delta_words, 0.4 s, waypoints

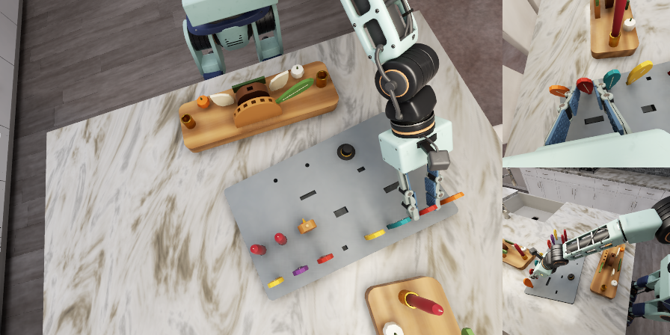R 245 601 102, 27 77 -58, -91 0 -41, 33. Camera 700, -17 94 31, 98 17 0

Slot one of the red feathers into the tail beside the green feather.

R up 20 tipaway 0 close 5
